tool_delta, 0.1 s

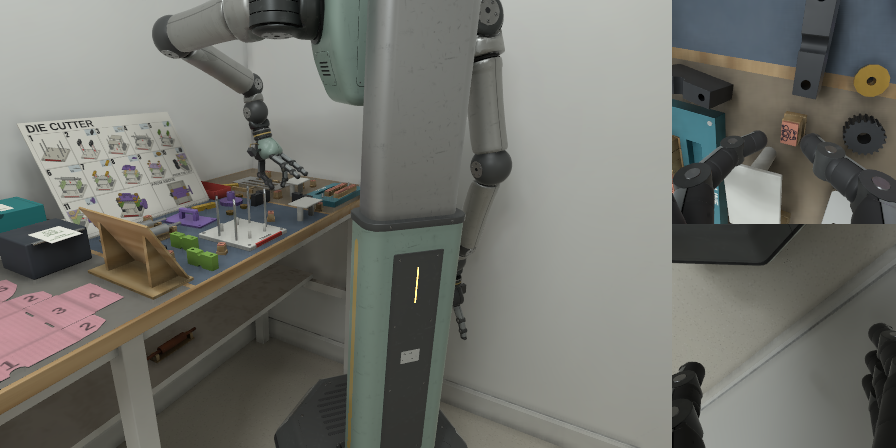R 390 774 1201, 5 100 2, -42 0 91, 126, tips 0 -75 145, 23 74 147, 0 74 147, -23 74 147. L -186 339 1316, 27 95 -14, -85 31 43, 26, tips 0 23 145, 23 -102 129, 0 -21 147, -23 -102 130. Base. Camera 1207, 1 34 94, 100 -2 0

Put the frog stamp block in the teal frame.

R500500500t500500500i500500500m500500500r500500500 L499501504500500500501t500501500i500500500m500500500r500500500 B500500500
